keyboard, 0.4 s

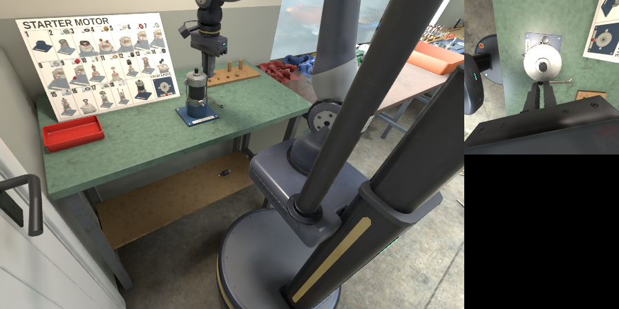R -49 349 761, 0 100 0, -82 0 58, 11. Base. Camera 1353, 6 69 72, 100 -9 0

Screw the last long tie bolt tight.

> f1 s1 e3 x5
